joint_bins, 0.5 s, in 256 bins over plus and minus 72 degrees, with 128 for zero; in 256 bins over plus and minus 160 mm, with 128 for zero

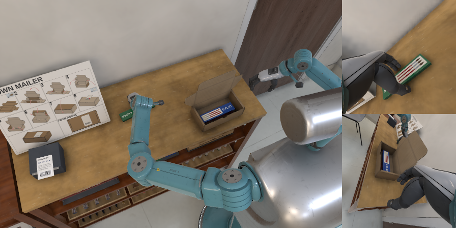R joints 45 46 -29 118 72 -81 -11, 462 -188 921, 0 0 -100, 52 85 0, 62, tips 15 8 124, 21 86 125, 4 86 126. L joints 65 47 -63 75 46 -55 39, 639 349 816, -1 0 -100, -99 -12 1, 62, tips 15 -8 124, 21 -85 125, 4 -85 125. Torso joints 265. Base. Camera -40 516 1964, 45 -23 -87, -40 -91 3

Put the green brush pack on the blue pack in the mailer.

128 128 128 128 128 128 128 166 128 128 128 128 128 128 128 128 128 128 128 128 128 128 128 128 135 128 123 128 128 132 128 128 132 128 128 128 128 128
